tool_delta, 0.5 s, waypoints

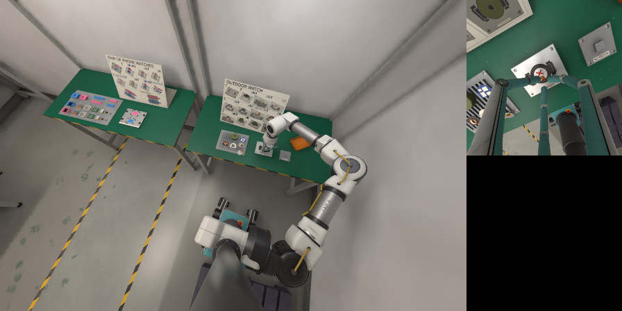R 211 967 420, 0 100 0, 27 0 -96, 18, tips 0 -15 200, 13 7 199, -13 8 199. Camera 1763, 0 93 36, 100 0 0

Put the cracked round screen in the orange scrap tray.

R501500515500500498501t500500500i500500500m500500500
